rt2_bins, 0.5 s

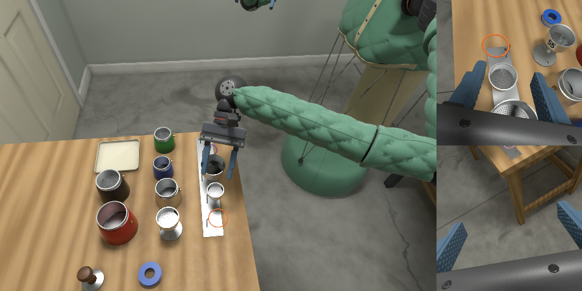R 592 -5 278, 37 70 -61, 89 -45 3, 110. L 819 556 128, 30 72 -63, 92 -39 0, 55. Camera 903 950 757, -13 -60 -79, -98 18 3

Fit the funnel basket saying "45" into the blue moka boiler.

0 128 128 128 128 128 128 0 129 132 122 128 128 128 128
